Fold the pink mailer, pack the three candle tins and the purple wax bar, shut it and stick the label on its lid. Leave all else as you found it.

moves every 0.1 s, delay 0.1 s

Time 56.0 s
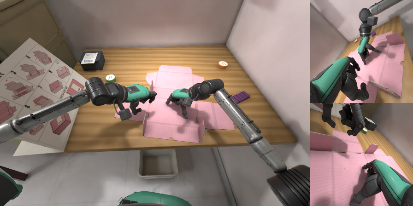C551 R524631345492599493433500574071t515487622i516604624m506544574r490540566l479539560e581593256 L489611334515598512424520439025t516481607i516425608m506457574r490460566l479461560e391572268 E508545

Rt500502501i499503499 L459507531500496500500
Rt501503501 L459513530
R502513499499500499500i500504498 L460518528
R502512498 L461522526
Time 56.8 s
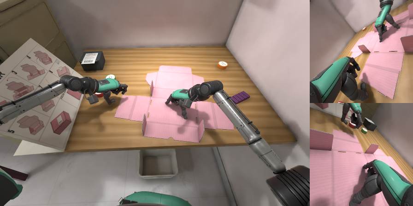C550 R524632346492600495433499574074t515486622i515605624m506544574r490540566l479539560e580593257 L457625357515598513427520435025t516481607i516425608m506457574r490460566l479461560e387567266 E508545

Rt500505501 L499526503
Rt499501501 L501513501
Rt499498500 L500507500
Rt499497499
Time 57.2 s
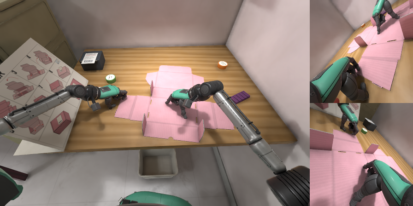C550 R524632346491599495433498574073t515487621i515606624m506544574r490540566l479539560e580593257 L455635358515598513427520435024t516480606i516425608m506457574r490460566l479461560e390570267 E508545

Lt501502501
hold
L503504500
L505502499
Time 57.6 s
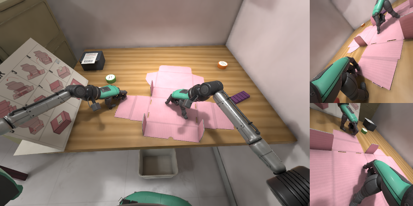C550 R524632346491599495433498574076t514484620i515606623m506544574r490540566l479539560e580593257 L455635358514598513427519435023t517480606i516425608m506457574r490460566l479461560e390570267 E508545

Ri500501499 L510502498t500502501
L514502498
L512499498t501501501
L506496499
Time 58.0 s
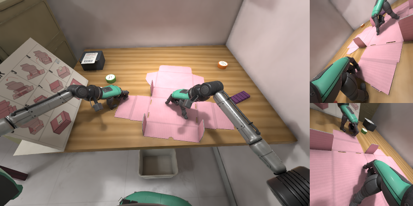C551 R524632346491599495433497574076t515483620i515605624m506544574r490540566l479539560e580593256 L458634357514598513427519435025t515481606i516425608m506457574r490460566l479461560e390571268 E508545

L504490500
L505485500t503499500
L507482500
Ri501502499 L510481499t504499499
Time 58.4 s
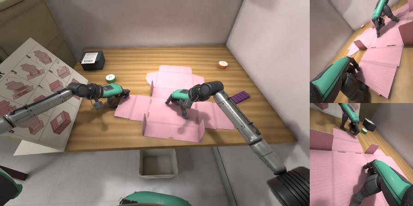C551 R524632345491599495433497574076t515483620i515605624m506544574r490540566l479539560e581593256 L459632357514598513427520435026t515482607i516425608m506457574r490460566l479461560e390569267 E508545

Ri501503499 L513481499t505498499
Ri501503498 L515483499
L512490499t505497499
Ri501503498 L506497500t506497499
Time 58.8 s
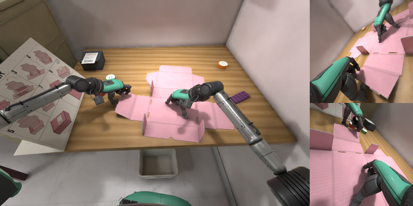C551 R524632346491599495433497574076t515483620i515606624m506544574r490540566l479539560e581593256 L462623356514598513427520435026t515482607i516425608m506457574r490460566l479461560e389567268 E508545

Ri501504498 L491504502
L480511503
L478523504500499500500t499500500
Ri500504498 L484532503t497501500
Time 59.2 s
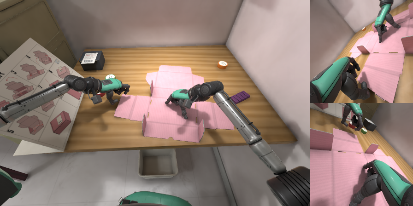C551 R524632345491599495433498574076t515483620i516606623m506544574r490540566l479539560e580593256 L459624357515598513427520435024t520480606i516425608m506457574r490460566l479461560e388567267 E508545

Ri500504498 L493524502t497501500
L498510501
Ri500505497
hold
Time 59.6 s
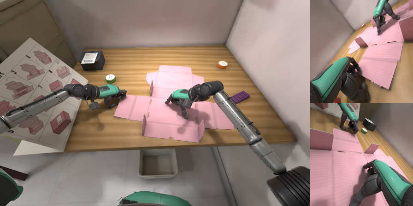C551 R524632345491599495433498574076t515483620i516606623m506544574r490540566l479539560e580593256 L455633357515598513427520435024t517480606i516425608m506457574r490460566l479461560e389569266 E508545

hold
R501511499
L501501502
L501501503
hold
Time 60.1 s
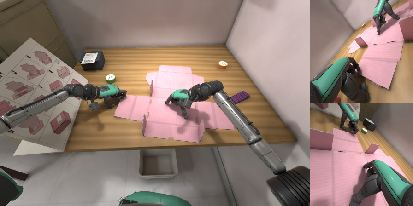C551 R524632346491599495433498574077t515483620i515608623m506544574r490540566l479539560e580593256 L455633357515598513427520435024t517480606i516425608m506457574r490460566l479461560e389569266 E508545

hold
hold
L502504501
L504507501
L509507501
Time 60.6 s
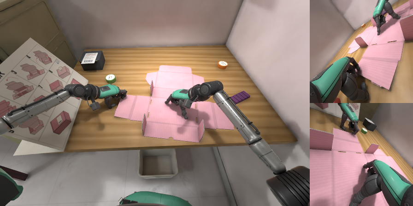C551 R524632346491599495433498574078t515483620i515608623m506544574r490540566l479539560e580593256 L455634358515598513427520435024t517480606i516425608m506457574r490460566l479461560e389570267 E508545

L514502500
L512498499t501500501
Ri500503498 L506493500
Rt499501501 L504483501
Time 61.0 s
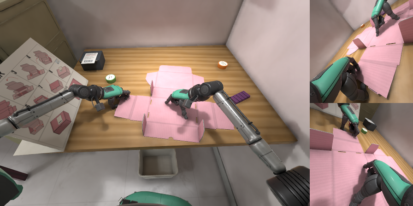C551 R524632346491599495433498574078t515483620i515608623m506544574r490540566l479539560e580593256 L459634357514598513427519435025t516481606i516426607m506457574r490460566l479461560e391571267 E508545

L506474500t501500500
L511465500
Rt499502501 L516461499
L523460498
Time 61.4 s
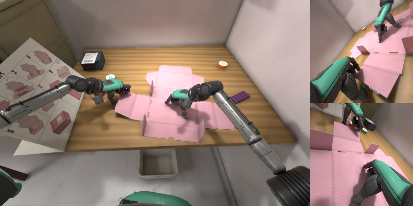C551 R524632346491599495433498574078t515482620i515608623m506544574r490540566l479539560e580593256 L462622357515598514427520435025t516481607i516426607m506457574r490460566l479461560e389568268 E508545

L529461497e504494511
L535465497t502499499e508498515
L539470496
L543478495
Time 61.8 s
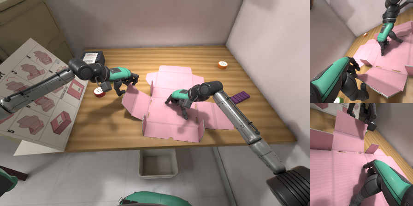C551 R524632346491599495433498574078t514482620i515608623m506544574r490540566l479539560e580593256 L474606355514598513427520435025t516481606i516426607m506457574r490460566l479461560e390566272 E508545

L545483496
Ri500503498 L545490496
Ri500503498 L538493497t501500500
Ri500503498 L508487500
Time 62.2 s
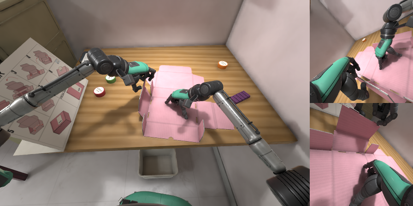C551 R524632346491599495433498574078t514482620i515608623m506544574r490540566l479539560e580593256 L492599352514598513427520435024t517480606i516426607m506457574r490460566l479461560e399570280 E508545

Ri500503498 L479479504
Ri500502498 L476483504
L489494503t499500500
hold
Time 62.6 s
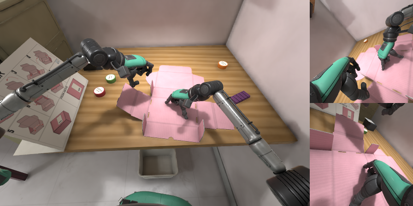C551 R524632346492600495433498574078t514482620i515608623m506544574r490540566l479539560e580593257 L488593353515598514427520435024t518480606i516426607m506457574r490460566l479461560e398568281 E508545

hold
hold
hold
L501508486502510503500t500496500i501505500
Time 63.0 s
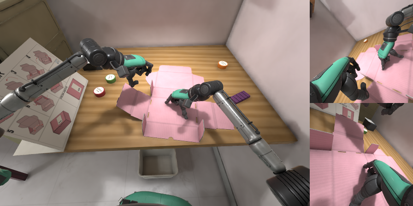C551 R524632346491599495433498574078t515482620i515608623m506544574r490540566l479539560e580593256 L488593353515598513427520435024t517480606i516426607m506457574r490460566l479461560e398567280 E508545

L502516470503521505500
L502520463503526506500i500505500
L502520463503526506500i500505500
L502520463504526506500t500498500i500505500
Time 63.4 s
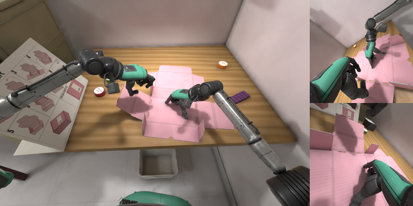C551 R524632346491599495433498574078t515482620i515608623m506544574r490540566l479539560e580593256 L488599341511598514410516459018t517477606i517431607m506457574r490460566l479461560e394566277 E508545

L502520464504526506500t500497500i500505500
L502521463503526506500t500497500i500505500
L501523465502524506500t501496500i501505500
L501531474502518505500i501505500
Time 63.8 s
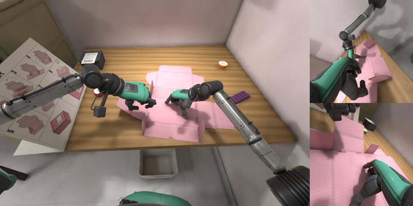C551 R524632346491599495433498574078t515482620i515608623m506544574r490540566l479539560e580593256 L489607325509598517401510496011t517473606i518437608m506457574r490460566l479461560e391566273 E508545

L501538485501512503500t500496500i500505500
L501535494500506501500t500496500i500505500
L501524499t500496500i501505500
Ri500502499 L500513501t500496500i501505500
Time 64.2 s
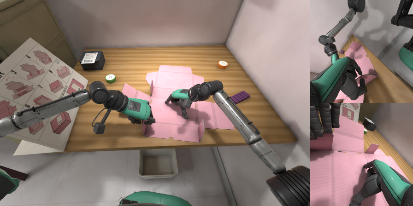C551 R524632346491599495433498574078t515482620i515608623m506544574r490540566l479539560e580593256 L489621318508598517401506511003t517468606i518443608m506457574r490460566l479461560e391569271 E508545

L500505502t500496500i501505500
L500502502t500499499i500502499
Lt501493496i501506495m500500498r500500498l500500498
L500502501t502485491i503512490m500500497r500500497l501500497
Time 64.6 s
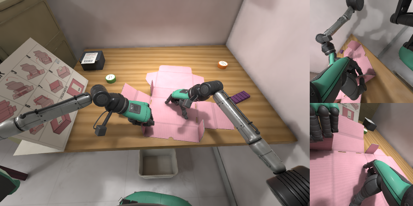C551 R524632346491599495433498574078t515482620i515608623m506544574r490540566l479539560e580593256 L489623319508598517401506511000t517466606i519448607m506457574r490460566l479461560e392570270 E508545

L501502501t503480487i504516487m500500497r500500497
Rt498502501 L501502501t503481488i504515489m500500497r500500497l501499497
L501502502t503479487i504517488m500500497r500500497
L501498505497500501500m500500497r500500497l500500498
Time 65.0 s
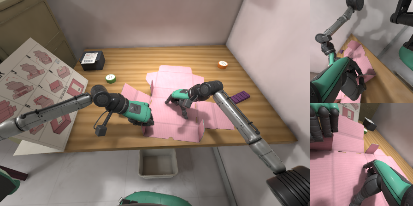C551 R524632346491599495433498574078t514482620i515608623m506544574r490540566l479539560e580593256 L489623319508598517401506511000t518464605i520450605m506455572r490460562l479460556e392570271 E508545

L502494509495500501500m500500497r500500497l500500498
L503491516493500501500m500500497l500500498
L503490521491500501500m500500497r500499497l500499498
Rt499502500 L503491525490500501500
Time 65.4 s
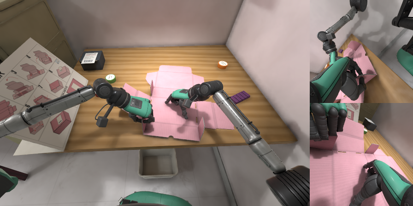C551 R524632346491599495433498574078t514482620i515608623m506544574r490540566l479539560e580593257 L490621322506599509401505511000t518464606i520450606m506455568r490460559l479460553e394571274 E508545

Ri501501499 L504493528489500501500t503479485i504517486m500500497l500499498e522501523
L505496530488500501500m500500497r500499499
L505501532488501501500
Ri502500500 L505508533487501501500
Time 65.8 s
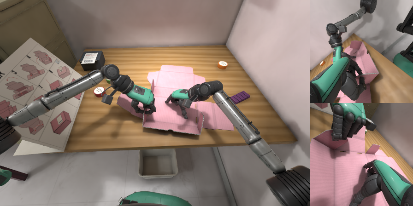C551 R524632346492600495433498575078t514483620i514609622m506544574r490540566l479539560e580593257 L491619331505600492401506511000t518464606i520450607m506455564r490458557l478459551e403572282 E508545

Ri503500500 L504515532487500502500t502479486m500500499r499499499l500499500
Ri503499500 L504521528488500502500
Ri503499500 L503523522491501501500
Rt500501501 L501518512
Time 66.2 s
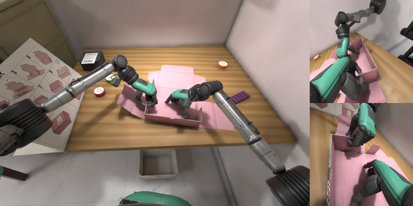C551 R524632346492600495433498575078t514483620i515609622m506544574r490540566l479539560e580593257 L493624342503597475401506510000t519464606i520450607m506455563r490458556l478458551e418573292 E508545

L500510504499500501500
Ri502499500
hold
Ri502499500 Lt501484491i503514489
Ri502499500 L499504500t500494497i501505497
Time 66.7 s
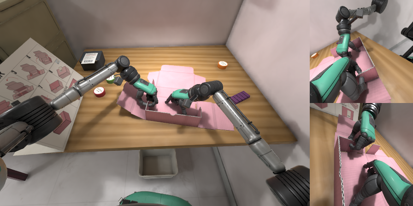C551 R524632346492600495433498575078t514483620i515609622m506544574r490540566l479539560e580593257 L493626344503596473401506511000t518464606i520450607m506455563r490457556l478458551e424573294 E508545

L499501500t500501500i500500501
Ri502498500 L499491500500502500500t500502500i500499500
L500479501501504500500t500502500i499498500
L500466503500503500500t500503500i500497500
L501461506501501500500t500505500i499493500m500501502r500501501l500501501
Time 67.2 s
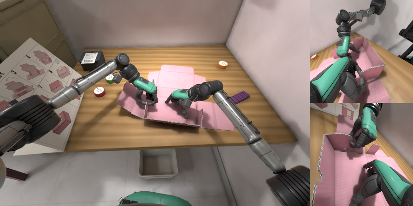C551 R524632346492600495433498575078t514482620i515608623m506544574r490540566l479539560e580593256 L493622344502596474401505514000t518466606i520449607m506455563r490457556l478458551e423572295 E508545

L504473522509499499500t499508502i498488500m500499504r500503503l500500503e501486508
L507488540518499497500t499504501m500502507r500502506l500501504e507488509
L508497550523499497500t499500501i499494501m500502508l501502505
L508500552525499497500t500498500m500501506
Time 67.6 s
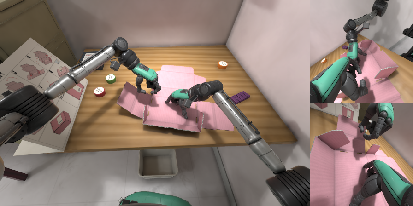C551 R524632346492600495433498575078t514482620i515608623m506544574r490540566l479539560e580593256 L494611353504599486401506514011t518473607i518437607m506455567r490460559l478458554e424567298 E508545

L508500552526499496500m500500504r500500502l500500502
L507503550525498496500r500500502l500500502
Ri501498500 L506517540520498498500r500500502
L504530528514499499500r500500502
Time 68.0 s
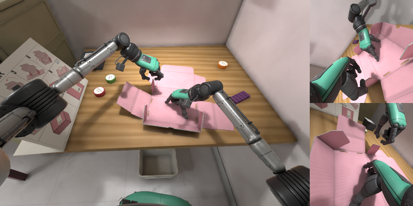C551 R524632346492600495433498575078t515482620i515608623m506544574r490540566l479539560e580593256 L498610376509597521401506514010t518471607i518435608m506457574r490460563l478460558e430565300 E508545

L502526515508500499500r500500502
Ll501501501
hold
hold
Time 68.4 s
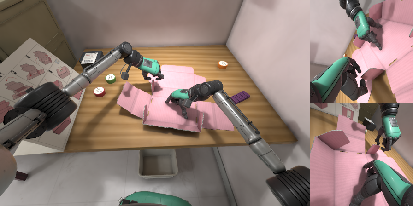C551 R524632346491600495433498574078t515482620i515608623m506544574r490540566l479539560e580593256 L499618383510594534401506514010t518471607i518435608m506457574r490460566l478460559e434568300 E508545

hold
hold
L501502500
hold
hold
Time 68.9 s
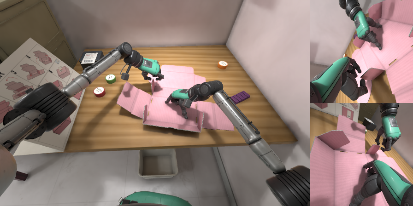C551 R524632346491600495433498574078t514482620i515608623m506544574r490540566l479539560e580593256 L499619383510594534401505514010t518471607i518435608m506457574r490460566l479461560e434568300 E508545

hold
L500508500t500495500i501505500
L500515500
L500513500i501505500
Ri502498500 L501505501i500505500
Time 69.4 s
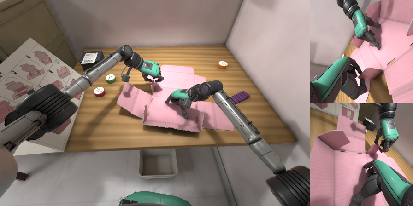C551 R524632346491600495433498574078t514482620i515608623m506544574r490540566l479539560e580593256 L499622383510594534401505514004t518467607i518439608m506457574r490460566l479461560e435569299 E508545

L500502501t500503500i500505500
L500502501i500505500
L500502501i501505499
Lt500497499i500502499
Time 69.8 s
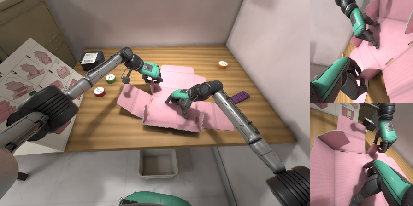C551 R524632346491600495433498575078t515482620i515608623m506544574r490540566l479539560e580593256 L499623383510594534401505514003t518469607i519445608m507457574r490460566l479461560e435569299 E508545

L501502501t501489495i502508495m500500498r500499498l500500498
L500501501t500495500i500502500m500499500r500499500l501500500
L500497498501500500500t500497499i500502500l501500500
L500492493502500500500t501489494i501508495m500500498r500500499l500500499
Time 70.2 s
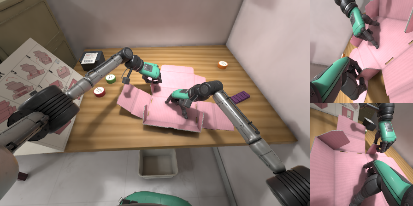C551 R524632346491600495433498575078t515482620i515608623m506544574r490540566l479539560e580593256 L499623383510594534401505514000t518465606i520450606m506456573r490459565l479461559e435569299 E508545

L499490487503500500500t502481487i503515487m500500497r500500497l500500497e475503492
L498490483504500499500t503480486i504517485m500500497
L497491479504500499500t503478486i505519484m500500497r500500497l501499497
L498493476504500499500i505520484m500500497r500500497
